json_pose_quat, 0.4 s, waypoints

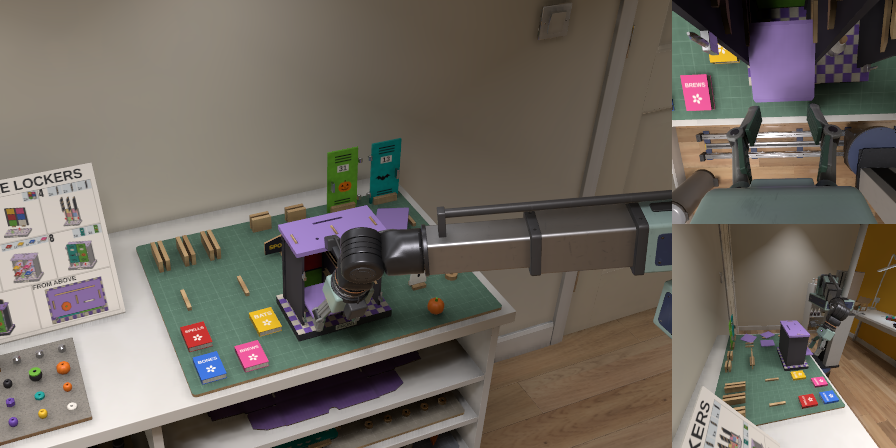R 450 664 83, 41 0 -91, 0 -100 -1, 60. Base. Camera -616 1138 1095, 75 -33 -57, -39 -92 1
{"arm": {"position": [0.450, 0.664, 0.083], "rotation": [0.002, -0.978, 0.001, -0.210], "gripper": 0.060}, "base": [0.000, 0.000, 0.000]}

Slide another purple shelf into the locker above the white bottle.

{"arm": {"position": [0.456, 0.665, 0.083], "rotation": [0.002, -0.979, 0.001, -0.205], "gripper": 0.044}}
